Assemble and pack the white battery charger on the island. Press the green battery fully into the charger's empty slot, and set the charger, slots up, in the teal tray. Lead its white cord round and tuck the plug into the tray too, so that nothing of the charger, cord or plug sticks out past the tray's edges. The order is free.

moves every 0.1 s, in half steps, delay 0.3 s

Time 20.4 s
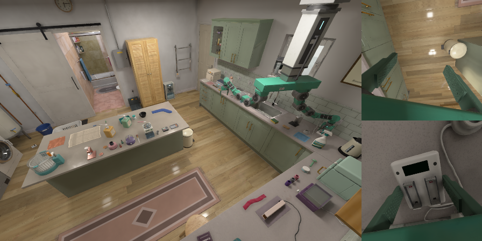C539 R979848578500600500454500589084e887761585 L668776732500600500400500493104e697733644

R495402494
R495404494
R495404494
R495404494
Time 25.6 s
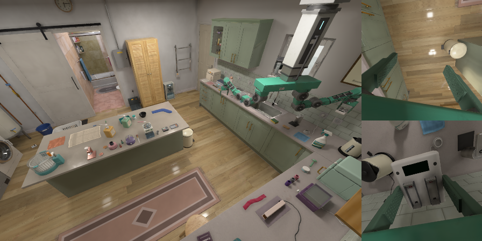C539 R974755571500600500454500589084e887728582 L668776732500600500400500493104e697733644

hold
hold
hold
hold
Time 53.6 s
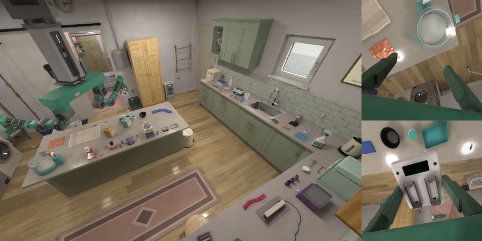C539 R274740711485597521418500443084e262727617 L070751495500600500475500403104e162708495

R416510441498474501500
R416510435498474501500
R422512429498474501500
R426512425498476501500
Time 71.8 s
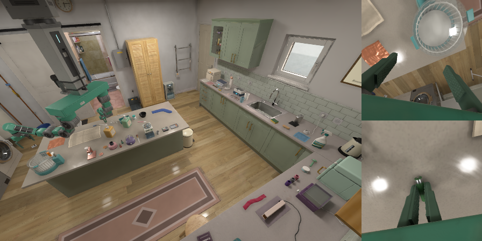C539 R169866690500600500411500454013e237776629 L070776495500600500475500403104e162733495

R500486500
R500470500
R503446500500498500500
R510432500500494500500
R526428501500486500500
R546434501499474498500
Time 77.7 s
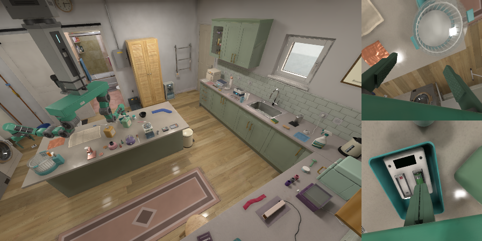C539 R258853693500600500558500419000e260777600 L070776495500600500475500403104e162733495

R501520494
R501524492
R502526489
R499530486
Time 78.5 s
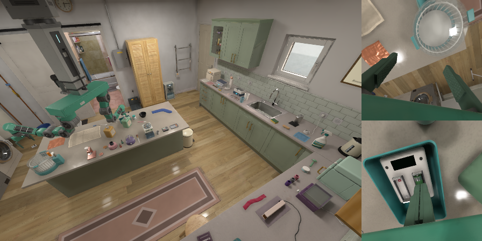C539 R257856694500600501558501419000e260777600 L070777495500600500475500403104e162733495

R500508490
R499484498
R496458508499504498500
R492428523502508496500
R488420527504512495540
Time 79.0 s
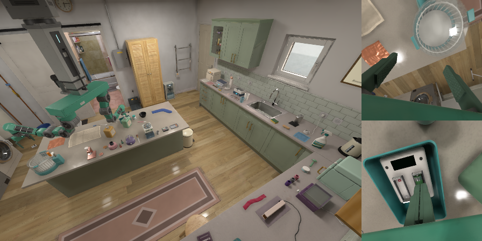C539 R257856694500600501558501419000e260778600 L070777495500600500475500403104e162734495

R474430525503520490540
R456448521502528486540
R433468520504542479540
R415488516505552476540
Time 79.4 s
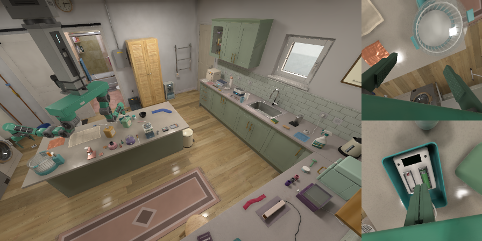C539 R256845697502600501555500416000e260777601 L070776495500600500475500403104e162733495

R403500510504558472540
R402504506503560470500
R404508495500560470500
R406512485498560471500
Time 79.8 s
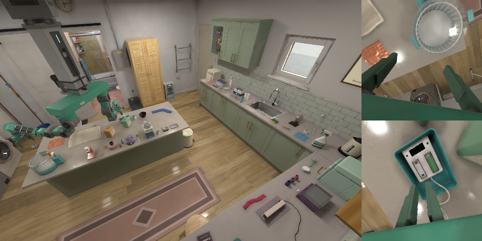C539 R244838700515599502531497405021e260776608 L070776495500600500475500403104e162733495

R407520472496560471500
R407526462491562472500
R411532452487560472500
R412534446485560474500
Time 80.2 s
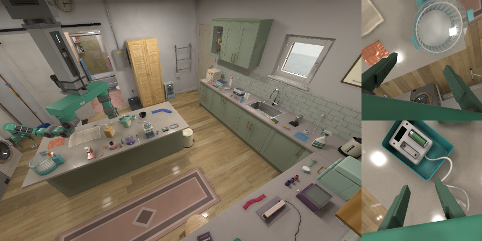C539 R225839699535594493490497401052e252776622 L070776495500600500475500403104e162734495

R416532445486558475500
R426528451489552478500
R444520465491538484500
R463514478493524490500
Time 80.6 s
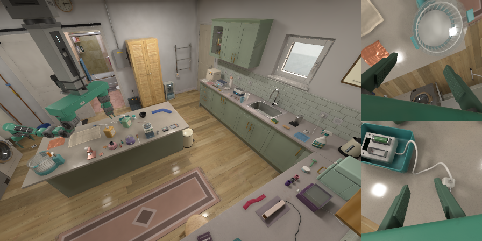C539 R205846688546582467445497416052e233769640 L070776495500600500475500403104e162734495

R483506490498512497500
hold
hold
hold
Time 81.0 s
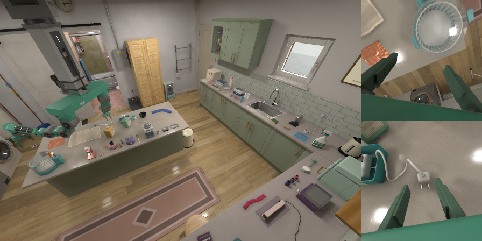C539 R196849681545576453428500431052e226764647 L070776495500600500475500403104e162734495

hold
hold
R505508496499502498500
R508518491496504498500
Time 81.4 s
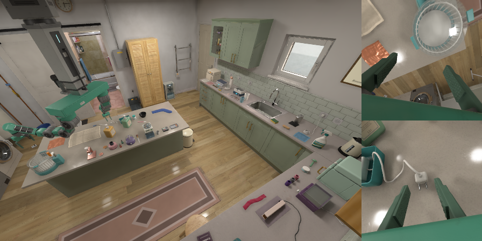C539 R195850681545575452426500432052e225764647 L070776495500600500475500403104e162733495

R515534484494506495500
R520542477492508493500
R521542474494508495500
R518534477
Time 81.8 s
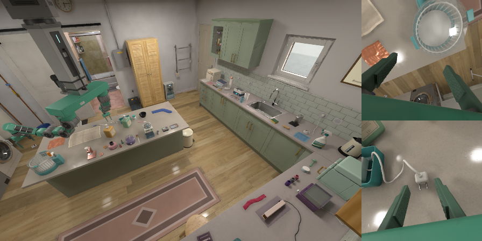C539 R196851680545575450426500433052e225764648 L070776495500600500475500403104e162733495

R514528482
R512522486500500500500
R507512492
R503504498
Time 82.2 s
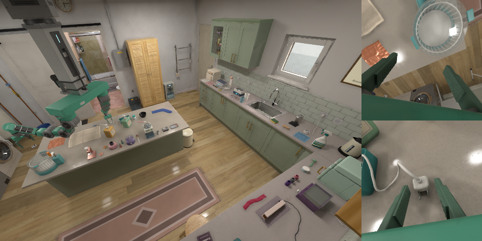C539 R201859675545571445423500437052e224763650 L070776495500600500475500403104e162733495

hold
R500500500500500500468
hold
hold
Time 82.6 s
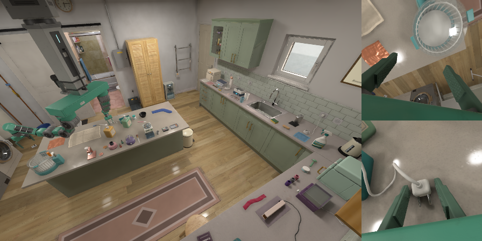C539 R202861674545571445423500437052e225764649 L070776495500600500475500403104e162733495

hold
hold
hold
hold
hold
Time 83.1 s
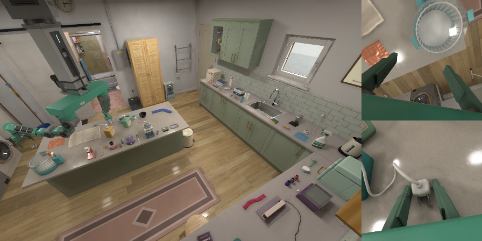C539 R202861674545571445423500437035e225764649 L070776495500600500475500403104e162733495

hold
hold
hold
hold
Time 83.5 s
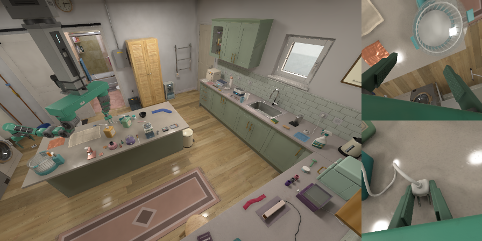C539 R202862674545571445423500437031e225764649 L070776495500600500475500403104e162733495

R501488502504498502500
R504474505508496507500
R513452508512494513500
R524434515515488516500
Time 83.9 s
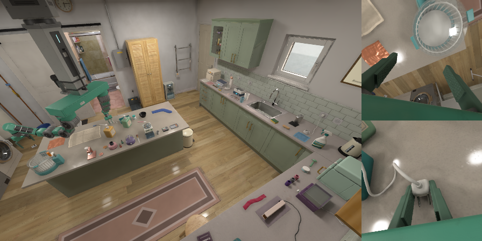C539 R202861674545571445423500437031e225764649 L070776495500600500475500403104e162733495

R536420525516480518500
R553418530512472519500
R568424537506466518500
R578430541501460514500
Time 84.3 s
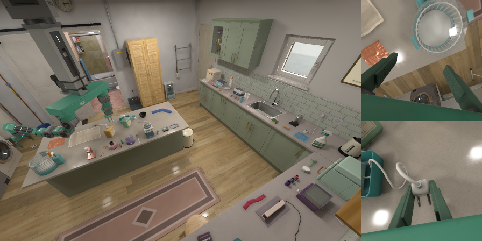C539 R206849677540581457428498430031e239774634 L070776495500600500475500403104e162733495

R585438544497454512500
R590444543496452511500
R594450545494450512500
R595458544495450514500
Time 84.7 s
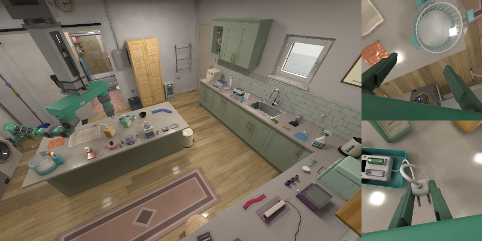C539 R218837684539586467445493416031e246771628 L070776495500600500475500403104e162733495

R597462542494450519500
R596470538494450525500
R595476534490448533500
R595482534487448540500
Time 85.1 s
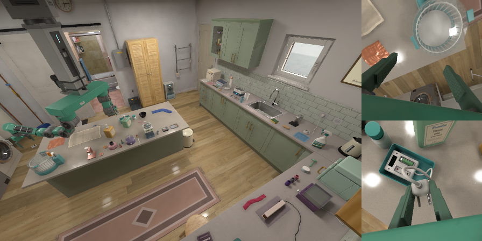C539 R236827693540589478478486404031e252768624 L070776495500600500475500403104e162733495

R595488526482448546500
R594494522478448551500
R594502519472448553500
R594506519468448551500
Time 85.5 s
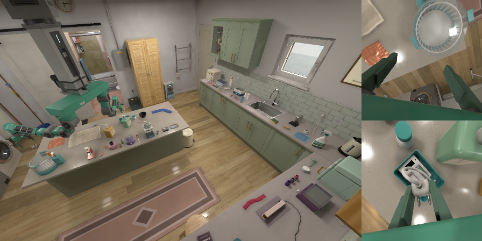C539 R254823701525595481516477404031e257767620 L070776495500600500475500403104e162733495

R585516526468450541500
R575524534473452528500
R557536542484458512500
R535550554496462495500
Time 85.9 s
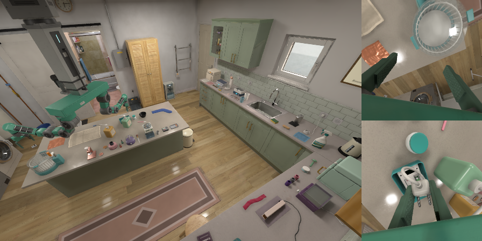C539 R275824706499593463560471426031e263759636 L070776495500600500475500403104e162733495

R515554556507472482500
R499546546513480480500
R496530531514490485500
R495516514
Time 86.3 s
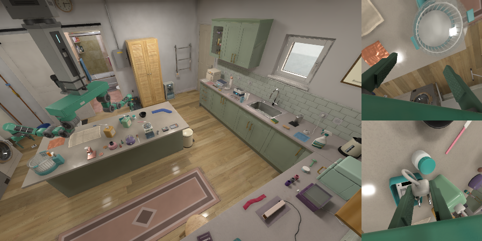C539 R283831714506590457576468443031e266756648 L070777495500600500475500403104e162733495

hold
R498500501
hold
R500500500499498498500
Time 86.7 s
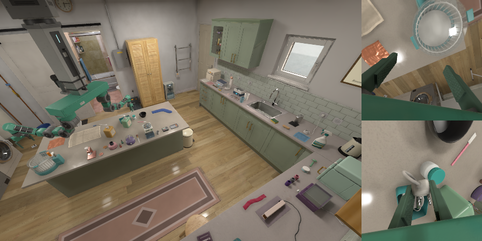C539 R282836719516592463577465446031e264760650 L070776495500600500475500403104e162733495

R496504498497492492500
R492510493492482486500
R484518485488466474500
R477526480484452462500
R470530480488442454500
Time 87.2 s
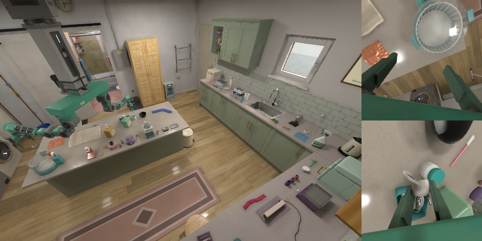C539 R282837719520591463577462449031e263760650 L070776495500600500475500403104e162733495

R467528482497440452500
R462524483515440456500
R458520484534444465500
R452514483547448482500
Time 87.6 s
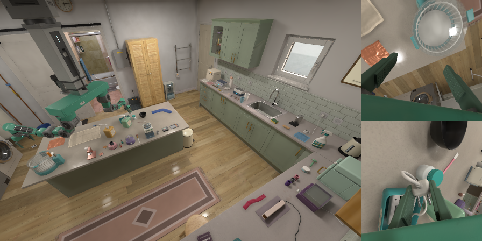C539 R276842715559576472575436482031e254764645 L070776495500600500475500403104e162734495

R447506480547452500500
R442502466530458520500
R440506447502464533500
R441510432473474540500
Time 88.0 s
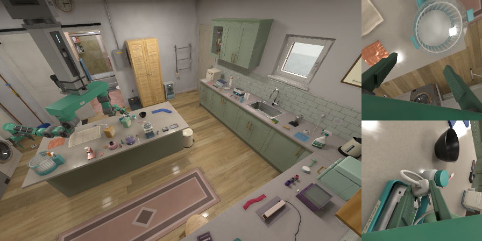C539 R268845712572568511569428489031e254770626 L070776495500600500475500403104e162734495

R447512422448486541500
R450510417433500540500
R456508421429510538500
R455506426433524540500
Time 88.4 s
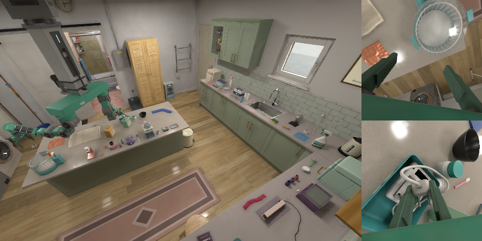C539 R258846701552582522583445508031e262771604 L070776495500600500475500403104e162733495

R453502438440538540500
R456500461459554536500
R456500485477568532500
R464502509498578524500
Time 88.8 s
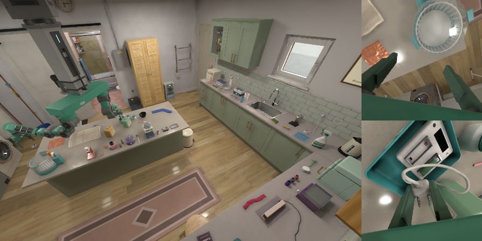C539 R248848684527593474596477516031e259767613 L070776495500600500475500403104e162734495

R470504527511578514500
R476504535519574506500
R482504539520570500500
R488502534516558498500
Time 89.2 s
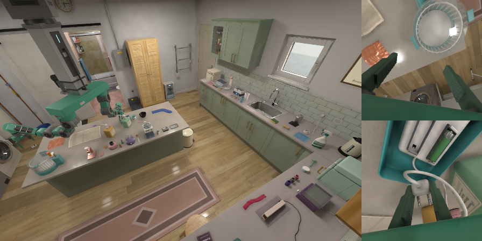C539 R241848684494593463595494469031e259770616 L070776495500600500475500403104e162733495

R492504523512542499500
R497502512507522500500
hold
hold
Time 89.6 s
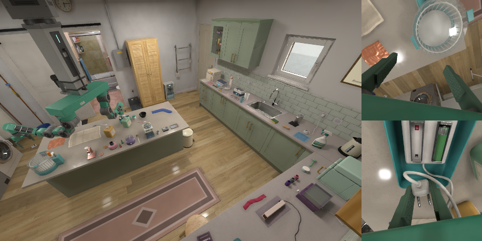C539 R238849690483596477578498437031e260772612 L070776495500600500475500403104e162733495

hold
hold
hold
hold
hold
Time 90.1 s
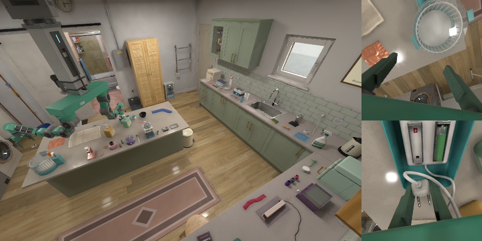C539 R238849691481596480573500432031e260773611 L070776495500600500475500403104e162733495

R503498508500512497500
R506494515499526496500e499496506
R510486527498548494500e500496510
R516480538497566492500e500498513
R520478543493578490500e500500517
R522478546493582490500
